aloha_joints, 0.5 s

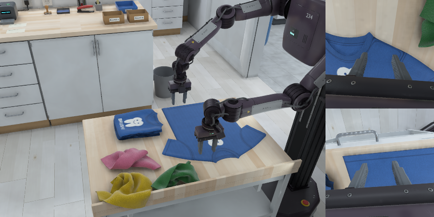R joints 80 12 -119 41 -61 16 35, 615 -190 847, 0 0 -100, -100 -1 0, 50. L joints 33 0 -1 57 -17 -90 -72, 612 196 845, 0 0 -100, 100 0 0, 50. Torso joints 815. Base. Camera 1058 1072 1713, -22 -79 -56, -97 26 2
[0.576, -0.005, -0.013, 1.002, -0.303, -1.574, -1.251, 0.46, 1.404, 0.210, -2.084, 0.715, -1.072, 0.284, 0.614, 0.46, 0.815, 0.000, 0.000, 0.000]

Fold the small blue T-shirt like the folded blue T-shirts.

[0.641, 0.003, -0.048, 0.844, -0.280, -1.472, -1.252, 0.46, 1.308, 0.046, -2.191, 0.394, -1.037, 0.437, 0.550, 0.46, 0.815, 0.000, 0.000, 0.000]
